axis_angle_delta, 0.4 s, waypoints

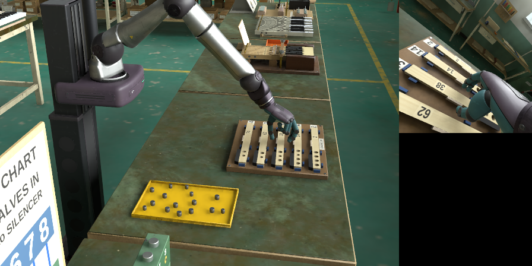R 689 -26 871, 0 -1 -100, 100 -3 0, 45, tips 15 16 124, 24 77 125, 7 76 126, -10 41 60, -22 40 54. Base. Camera 697 -1621 1621, -17 89 -42, 98 18 0

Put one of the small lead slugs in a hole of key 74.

position: -0.1 0.0 0.8; rotation: 0.88 0.39 0.28 0.1; gripper: 4.4; thumb: 0.0 0.1 0.0; index: 0.0 0.0 0.0; middle: 0.0 0.0 0.0; ring: 0.0 0.0 0.5; little: 0.1 -0.1 0.5
base: 0.0 0.0 0.0
